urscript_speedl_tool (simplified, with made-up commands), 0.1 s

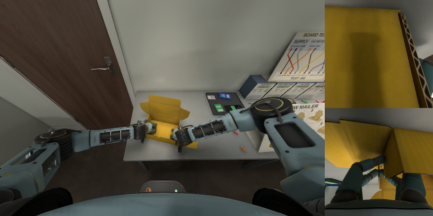R 106 658 304, 4 88 47, -99 -1 10, 0, tips 18 8 122, 19 20 130, -19 7 124, -19 -7 124. L -98 675 375, 8 79 60, -98 -4 18, 18, tips 19 22 109, 19 -13 105, -19 -11 107, -19 21 108. Base. Head 0 52. Camera 1454, 0 79 62, 100 0 0

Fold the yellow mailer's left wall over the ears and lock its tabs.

right: speedl(in_tool([0.000, 0.000, 0.000, 0.00, 0.00, 0.00]), a=5)
right: rq_move(255)
right: set_thumb([0.000, 0.000, 0.000])
right: set_index([0.000, 0.000, 0.000])
right: set_middle([0.000, 0.000, 0.000])
right: set_ring([0.000, 0.000, 0.000])
left: speedl(in_tool([-0.018, 0.004, -0.022, 0.00, 0.00, 0.00]), a=5)
left: rq_move(214)
left: set_thumb([0.000, 0.000, 0.000])
left: set_index([0.000, 0.000, 0.000])
left: set_middle([0.000, 0.000, 0.000])
left: set_ring([0.000, 0.000, 0.000])
set_base([0.000, 0.000, 0.00])
set_head([0.00, 0.00])
